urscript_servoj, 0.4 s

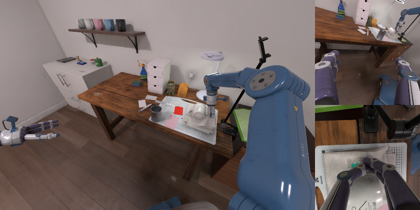R joints 136 37 69 -40 -76 -146, 517 -536 87, -25 -14 -96, -70 70 9, 0, tips 0 -1 145, 12 -3 144, -12 7 148. L joints 132 43 71 41 -75 -14, 623 332 164, 31 -88 -36, -86 -42 28, 126, tips 0 75 145, 12 -74 147, -12 -74 147. Torso joints 571. Camera 157 -28 583, 73 -26 -64, -33 -94 1
servoj([2.3765, 0.6440, 1.2029, -0.6992, -1.3206, -2.5418]) # right
rq_move(255) # right
set_thumb([0.000, -0.001, 0.145]) # right
set_index([0.012, -0.003, 0.144]) # right
set_middle([-0.012, 0.007, 0.148]) # right
servoj([2.3098, 0.7560, 1.2363, 0.7173, -1.3159, -0.2357]) # left
rq_move(0) # left
set_thumb([0.000, 0.075, 0.145]) # left
set_index([0.012, -0.074, 0.147]) # left
set_middle([-0.012, -0.074, 0.147]) # left
set_torso([0.571])

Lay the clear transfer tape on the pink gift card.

servoj([2.3793, 0.6411, 1.1972, -0.6962, -1.3287, -2.5449]) # right
set_thumb([0.000, 0.009, 0.139]) # right
set_index([0.012, -0.006, 0.142]) # right
set_middle([-0.012, -0.007, 0.142]) # right
servoj([2.3105, 0.7567, 1.2376, 0.7168, -1.3153, -0.2363]) # left
